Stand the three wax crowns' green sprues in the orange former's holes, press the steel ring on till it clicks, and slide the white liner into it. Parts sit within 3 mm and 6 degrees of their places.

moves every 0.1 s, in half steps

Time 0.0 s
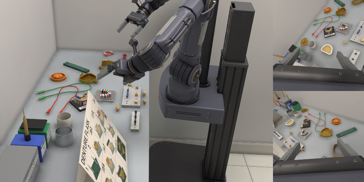C529 R493662680439559447438507578110e596587715 L485657543438565544578542547110e566583571

R502500501500500500460 L502498501500500500471
R497500490500498500460 L490500510500500503500
R492502475499492502460 L473500522502502507500
R483504454498486503500 L447500537506502512500
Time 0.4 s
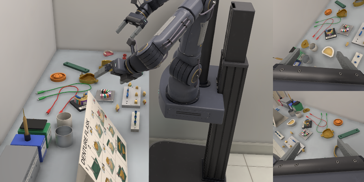C529 R492663676441558444435507575103e593587716 L481657547436562546577544547102e566583570

R478506434496482505500 L425502550508500516500
R477508420495480506460 L410506556512496517500
R479510417494482508460 L403508551515490517500
R485510416495482506460 L400510546516482515500
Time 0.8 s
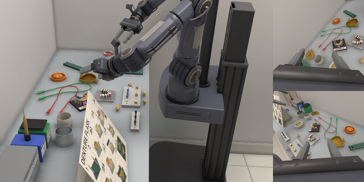C529 R487665659447553434424506565046e578586717 L460659558427550548569548554081e560585563

R488510416495482506471 L398514539517478511500
R492510414495482506500 L400516530519472508500
R498514416495486503500 L407516518520468503500
R503516416498486503500 L419516509521468499500
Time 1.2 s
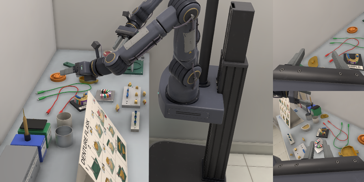C529 R485668642453550427418505556024e563587715 L441662563418541539555543571081e549589555

R506518418498486503500 L428516504521468496500
R510518416500486503500 L437516496519466495500
R514522419503488502500 L447516493517466491500
R518526420504488501500 L456516488518468487500
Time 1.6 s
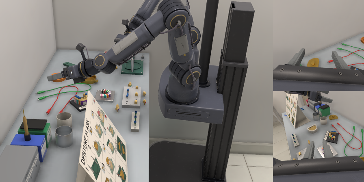C529 R487673621461550423412503547024e549589710 L426667563412541523536527590081e539593552

R521530422506488499500 L463514486518468487500
R523532426508490499500 L471512485517470485500
R524532427511490499500 L478512485515470481500
R529536428514490498500 L484510482513470480500
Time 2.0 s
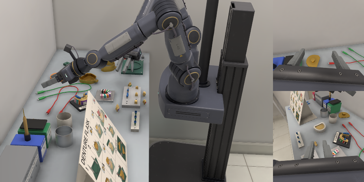C529 R491680605468556424408501539024e539590697 L419670559414551508516511598081e534595552

R529538431515490497500 L491510480513472477500
R534542432519490495500 L497508478513474477500
R533542437522490495500 L504506475511474476500
R536544439522490495500 L511504480510476472500
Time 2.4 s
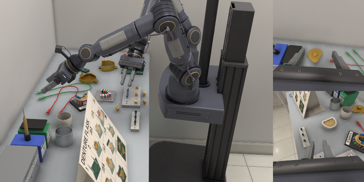C529 R497689591475567430406500533024e533593683 L418672555423563499500502600081e532596550

R536546442523490493500 L516504480508476471500
R540546443526490493500 L522502479506478469500
R535544449526490493500 L525500482506480469500
R533540455523492493500 L529498482505482471500
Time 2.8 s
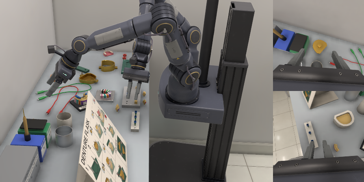C529 R506700578485582444403499525024e523603673 L423673550442581491481498598081e530598549

R529536464521492493500 L531498484504484473500
R523526475517494495500 L526496487502490478500
R517518485512496497500 L520496491500494484500
R512510492507498498500 L514498496500496490500
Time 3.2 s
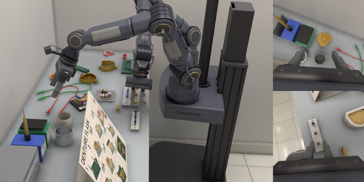C529 R510706572490588454402500521024e518610665 L428673547456589488474500597081e529598550

hold
hold
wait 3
L503496502
R502496501
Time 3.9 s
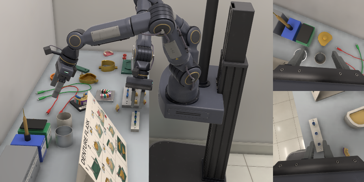C529 R510706572490588454402500521024e518610664 L428673547456589488474500596081e529598550

hold
hold
R500500503
R500512503500498500500
R502526504
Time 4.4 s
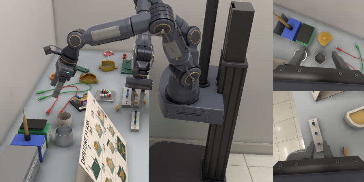C529 R510707572490588454402500521024e517611664 L428673547456589488474500596081e529598550

R500532503500498500500
R502530501
R502518501
hold
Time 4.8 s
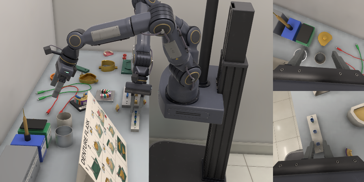C529 R509713572491588454402500520024e516613662 L428673547456589488474500596081e529598550

hold
hold
hold
R502498501500500500483
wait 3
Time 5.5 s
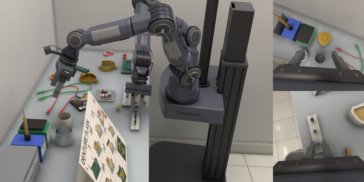C529 R510713572491588454402500520016e516613662 L428673547456589488474500596081e529598550

hold
hold
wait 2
R503480502
R498462506
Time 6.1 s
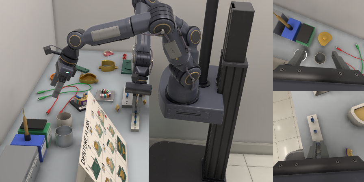C529 R510712572491588454402500520010e516613662 L428673547456589488474500596081e529598550

R479458519499506502500e504482531
R457464535500512500500e502482540
R440474550500516500500
R427484560500518500500
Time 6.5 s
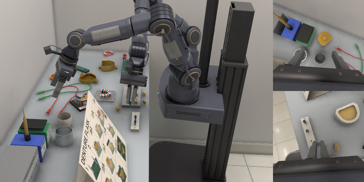C529 R503705577488588454403500526010e517609671 L428673547456589488474500596081e529598550

R418492568500520500500
R418496570500520500500
R414496572502522501500
R417496569502522501500
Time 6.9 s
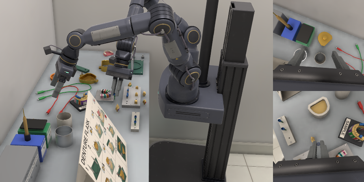C529 R483703594481588457409500542010e514610683 L428673547456589488474500596081e529598550

R414498570500522500500
R416498571500522500500
R414496572500522503500
R416496571500522503500e494510531
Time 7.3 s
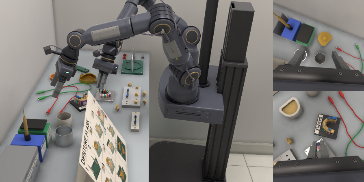C529 R464703609473588461417500556010e511612692 L428673547456589488474500596081e529598550

R416496571500522500500e492512527
R417496569500522500500
R416498571502522501500
R418498570502522501500
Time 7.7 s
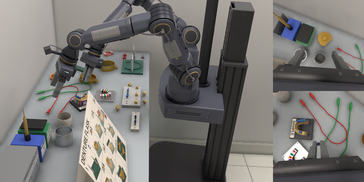C529 R445702624467588467428499569010e509616698 L428673547456589488474500596081e529598550

R417496572499522502500
R417496569499522502500
R416496571500522500500
R418496570500522500500
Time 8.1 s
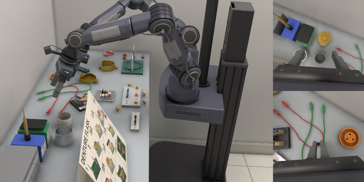C529 R426702640462588472440500580010e505622702 L428673547456589488474500596081e529598550

R421498567500520503500
R422502566500520503500
R429508561502520501500
R443516552500516500500
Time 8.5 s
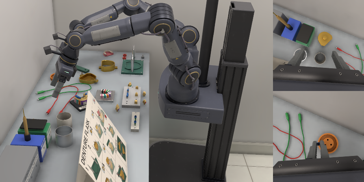C529 R409703654458588479453499588010e501631702 L428673547456589488474500596081e529598550

R463524534500510500500
R481530518
R495520506500502503500
R500506503
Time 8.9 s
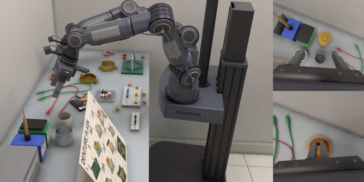C529 R403709659457588480457499590010e498638701 L428673547456589488474500596081e529598550

R502498501
hold
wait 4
R504498501
hold
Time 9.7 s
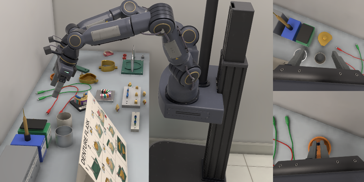C529 R403709658457588481457499591010e498637701 L428673547456589488474500596081e529598550

hold
hold
R503502502
R503506502
R503510502e498504493
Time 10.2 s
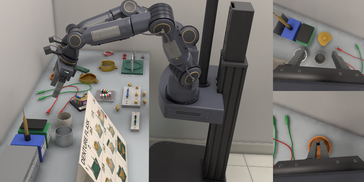C529 R403709659457588481457499591010e498638702 L428673547456589488474500596081e529598550

R503510502
R503506502
hold
hold
hold
